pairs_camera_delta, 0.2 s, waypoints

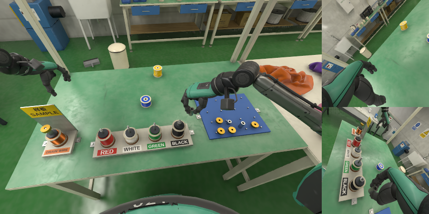R 117 11 531, -1 63 78, -89 -35 28, 9, tips 14 33 125, 25 56 126, 7 59 125, -10 41 57, -21 41 52. L -419 -90 584, -1 62 78, -16 77 -61, 74, tips 15 -2 125, 23 -91 125, 7 -91 125, -10 -40 66, -22 -39 59. Base. Head -8 49. Camera 569, 1 -63 -78

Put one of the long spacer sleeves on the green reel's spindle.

R: position x=-53 y=+0 z=-22 rotation rx=-0.5 ry=-3.9 rz=-4.0 grip=-9 thumb thumb_x=+2 thumb_y=+12 thumb_z=-4 index index_x=-2 index_y=-8 index_z=-3 middle middle_x=+0 middle_y=-5 middle_z=-2 ring ring_x=-1 ring_y=+1 ring_z=-1 little little_x=+0 little_y=+0 little_z=+0 | L: position x=+0 y=+0 z=+0 grip=-1 thumb thumb_x=+0 thumb_y=-1 thumb_z=+0 index index_x=+0 index_y=+0 index_z=+0 middle middle_x=+0 middle_y=+0 middle_z=+0 ring ring_x=+0 ring_y=+0 ring_z=+0 little little_x=+0 little_y=+0 little_z=+0 | base forward=+0 left=+0 turn_left=+0.0 | head pan=-0.1 tilt=-0.1
